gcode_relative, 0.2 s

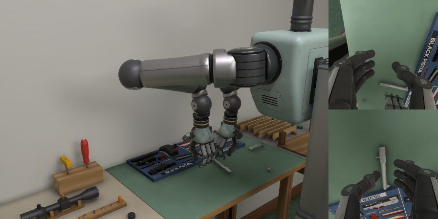R 359 -16 85, 1 4 -100, 23 97 5, 26, tips 0 -15 145, 23 30 146, 0 29 146, -23 29 147. L 317 186 133, 0 -2 -100, 100 1 0, 34, tips 0 27 145, 23 -25 147, 0 -24 147, -23 -25 147. Base. Camera -535 1011 739, 76 -57 -32, -60 -80 0

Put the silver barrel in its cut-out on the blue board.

T1 G91 G1 X-0.7 Y-4.3 Z0.2 A0.3 B0.0 C0.0 S26.4
T2 G91 G1 X-0.6 Y-4.4 Z1.0 A0.1 B-0.1 C0.0 S34.1
M100 (base) 0.0 4.9 0.5
